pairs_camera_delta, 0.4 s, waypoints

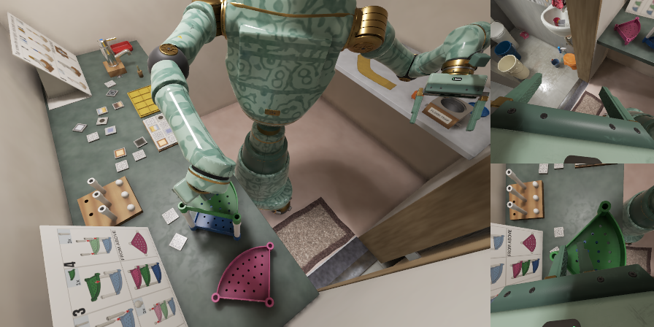R -139 63 583, -38 24 90, 69 -57 44, 20. L 524 -110 591, -20 97 14, -83 -25 50, 110. Base. Camera 754, 3 -56 -83

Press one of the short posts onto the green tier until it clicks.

R: position x=-126 y=+35 z=+14 rotation rx=+2.9 ry=-23.1 rz=-16.9 | L: position x=-1 y=+0 z=+0
